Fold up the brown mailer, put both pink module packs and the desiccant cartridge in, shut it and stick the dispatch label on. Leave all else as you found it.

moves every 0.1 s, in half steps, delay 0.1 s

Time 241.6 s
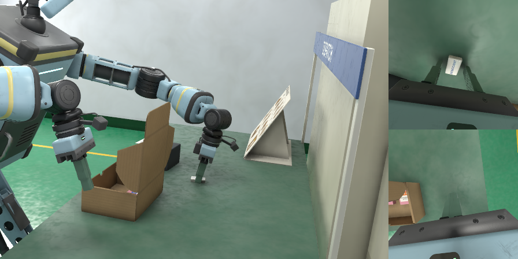C514 R447603500534594495484500401000e371543452 L514635624480598501494500400048e464564667

L500500500500500500497
hold
L500500500500500500497
hold
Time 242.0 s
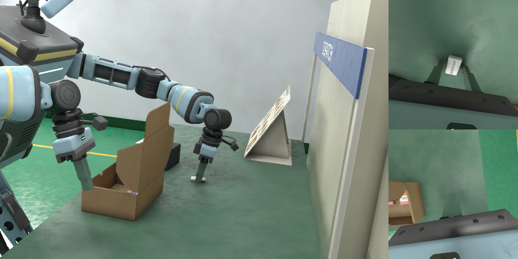C514 R447604500534594495484500401000e371543452 L514635624480598501494500400042e464564667

L500500500500500500497
hold
L500500500500500500497
hold
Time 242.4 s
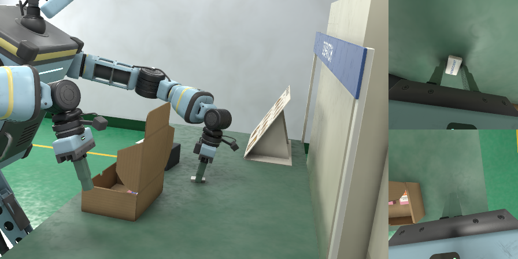C514 R447604500534594495484500401000e371543452 L514635624480598501494500400036e464564667

L500500500500500500497
hold
L500500500500500500497
hold
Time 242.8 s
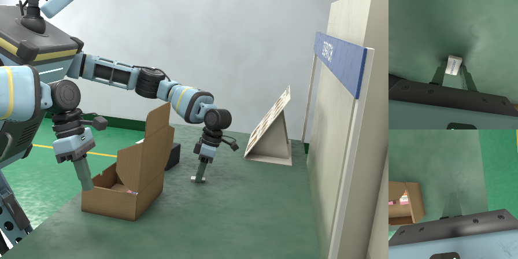C514 R447604500534594495484500401000e371543452 L514635624480598501494500400030e465564667

L500500500500500500497
hold
L500500500500500500497
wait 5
L502478500
L502454500e505470507
L500436502
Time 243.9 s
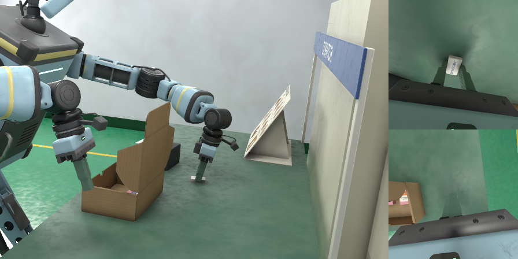C514 R447604500534594495484500401000e371543452 L515632624480598501494500400029e465561667

L488428508
L466426518
L443430527498500498500
L425432529497504493500e476456595
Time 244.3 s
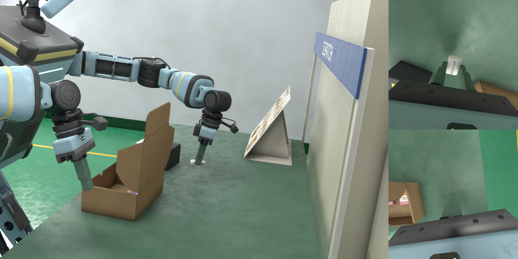C514 R447604500534594495484500401000e371543452 L509617627480598501494500400029e463553680

L414430523498506491500e469454590
L403434505498506489500
L396444481498508487500
L395462456499510485500
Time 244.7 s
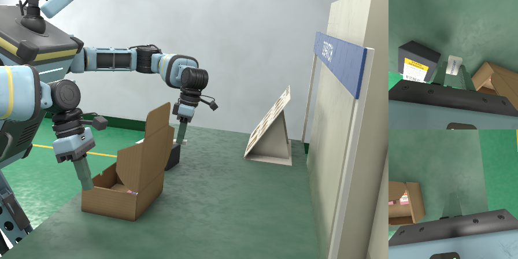C514 R447603500534594495484500401000e371543452 L490602630489599500490499400029e457544696

L402478431497510485500e505480487
L412492413497510487500e519484455
L420502402498510489500e529490430
L430510394498510489500e531492406
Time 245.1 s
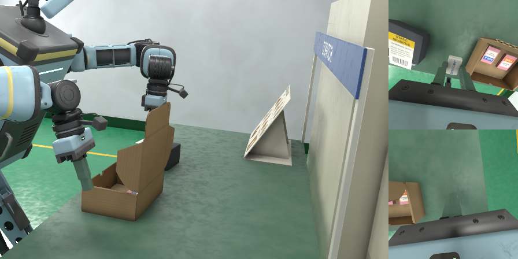C514 R447604500534594495484500401000e371543452 L469598614500600500483500402029e460541688

L439514390498508489500e528494391
L445520389498506491500e523500388
L448526393497504495500
L456526407498502498500
